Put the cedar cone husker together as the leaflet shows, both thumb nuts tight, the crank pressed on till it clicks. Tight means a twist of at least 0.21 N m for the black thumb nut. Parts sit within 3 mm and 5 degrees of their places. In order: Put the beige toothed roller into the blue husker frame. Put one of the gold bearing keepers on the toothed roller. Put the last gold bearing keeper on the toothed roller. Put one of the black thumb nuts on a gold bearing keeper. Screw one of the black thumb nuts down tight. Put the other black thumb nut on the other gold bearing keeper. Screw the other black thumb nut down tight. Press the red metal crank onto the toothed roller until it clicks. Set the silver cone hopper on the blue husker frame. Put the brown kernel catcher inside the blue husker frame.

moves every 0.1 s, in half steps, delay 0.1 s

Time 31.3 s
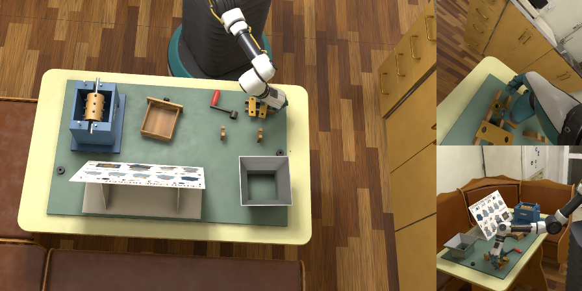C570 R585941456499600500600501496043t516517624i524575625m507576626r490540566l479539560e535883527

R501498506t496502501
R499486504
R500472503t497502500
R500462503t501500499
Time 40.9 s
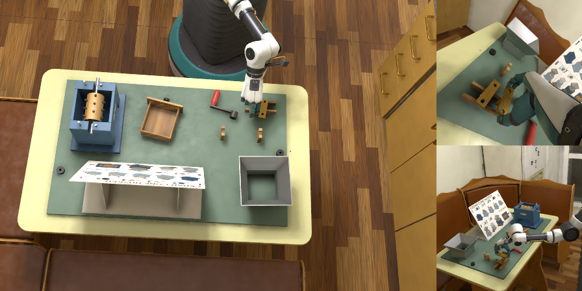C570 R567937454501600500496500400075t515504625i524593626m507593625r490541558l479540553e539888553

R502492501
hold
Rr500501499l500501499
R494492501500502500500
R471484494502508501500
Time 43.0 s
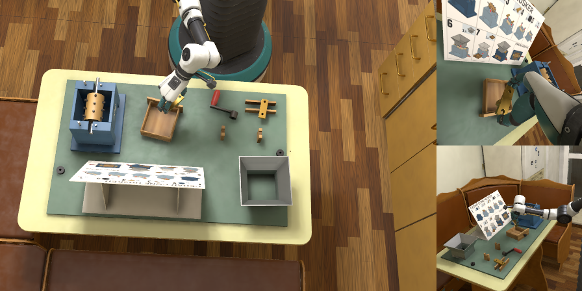C570 R490913442499600507427504431075t515504625i524593626m507593625r489543556l478542551e500879536

R387456509499532504500
R387454512497532503500
R389456516497532503500
R390456521499532502500
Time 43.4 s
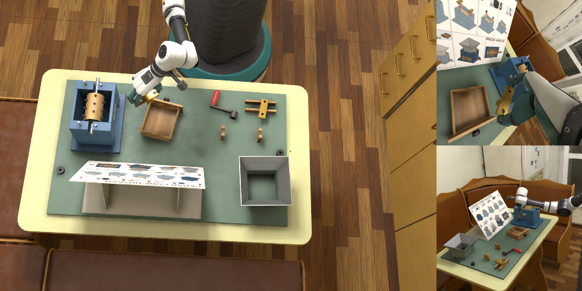C570 R467906443498600506414502449075t515504625i524593626m507593625r489543556l478542551e488873533

R390456524499534502500
R389456529496534502500
R392462531496536502500
R393468537496538502500
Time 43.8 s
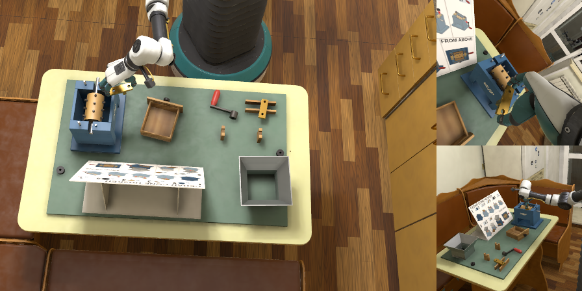C570 R444898447499600505405501470075t515504625i524593626m507593625r489543556l478542551e477865532

R404478538494538501500
R423492535493534502500
R445506530493528502500
R472522519496516502500
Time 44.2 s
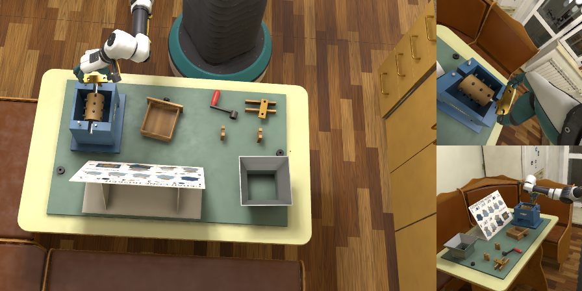C570 R424895453500600501400500496075t515504625i524593626m507593625r489543556l478542551e469859533

R492530509
R502522504500502500500
hold
hold
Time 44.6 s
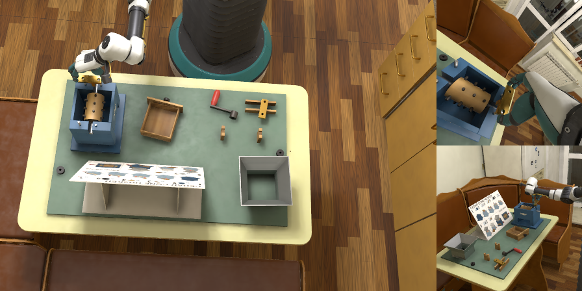C570 R420901455499600500400499503075t515504625i524593626m507593625r489543556l478542551e469860533

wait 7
R503494505
hold
R502492507
Rt502521499m499488499
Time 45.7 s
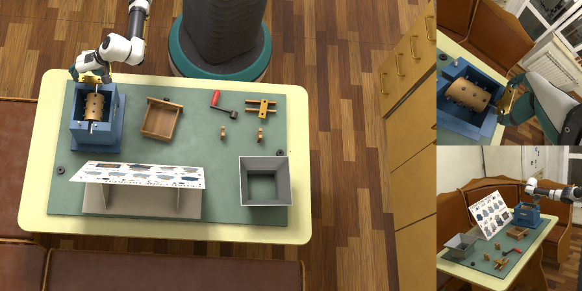C570 R421901455499600500400499504075t515504625i524593626m507593625r489543556l478542551e469860533

hold
hold
hold
R503496503498500499500
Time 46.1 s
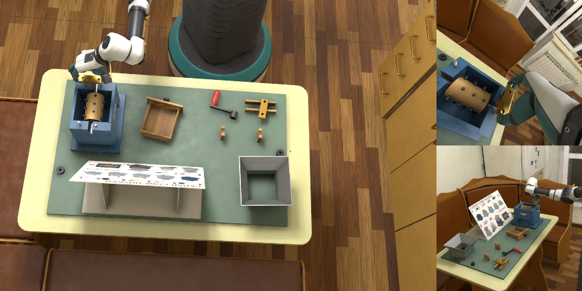C570 R421900455499600500400499504075t516504625i524593626m506593625r489543556l478542551e468860534

R503498503497500497500
R503500503
R502500504t500521499
R502502504
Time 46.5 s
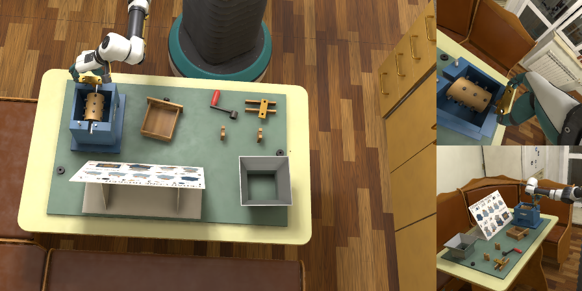C570 R421901455500600499400501504075t516504625i524593626m506593625r489543556l478542551e468860534

R502502504
R503504505
R503504505
R502506504
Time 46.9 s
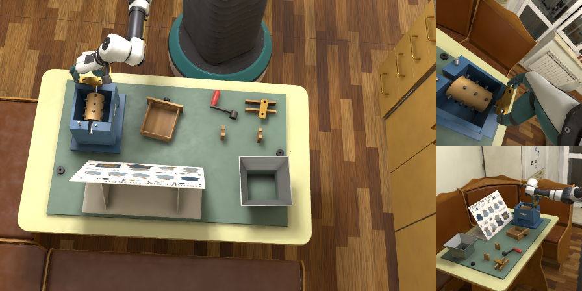C570 R421903455500600499400500504075t516504625i524593626m506593625r489543556l478542551e468860534

R502506504t499521499
R502506504
R502504504
R502504504
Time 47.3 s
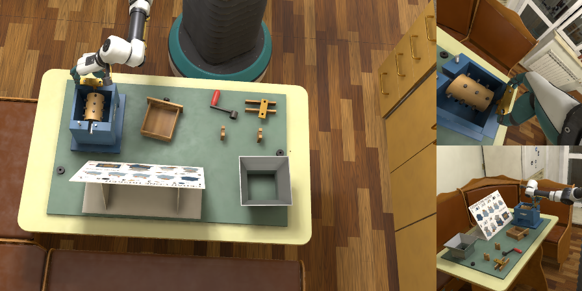C570 R421905455500600499400500504075t515504625i524593626m506593625r489543556l478542551e469861534

R502504504
R501506506
R502504504
R502504504
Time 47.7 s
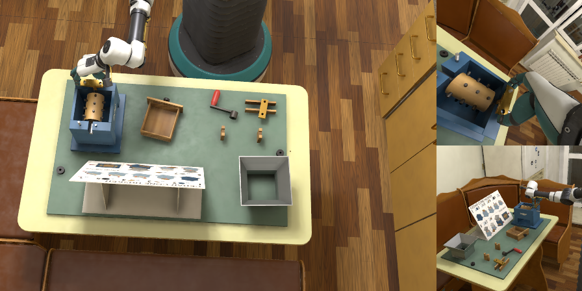C570 R421908455500600499400500504075t515504625i524593626m506593625r489543556l478542551e470862534

R502504504
R502506504
R503504505
R503500505
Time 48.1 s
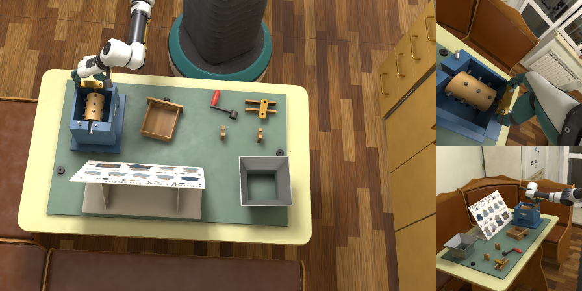C570 R421910455500600499400500504075t515504625i524593626m506593625r489543556l478542551e471862533

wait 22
Rt501521499i499490500m500488499
hold
hold
hold
hold
hold
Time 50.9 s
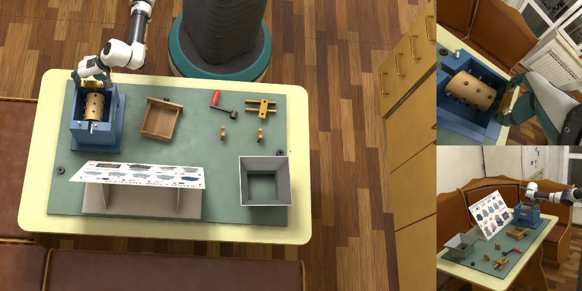C570 R421910455500600499400500504075t515503624i524593625m506593625r489543556l478542551e471862534

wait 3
R502498504t501517500i499492501m500491500
Rt500506500i500497500m500497500
Rt500499500i500501500m500501500
Rt500497500i500503500m500503500
Rt500496500i500505500m500505500
Rt500490499i500509499m500510500r500498503l500500502
Rt500492500i500505500m500510500r500498506l501498505
Rm500508500r500499505l501497505
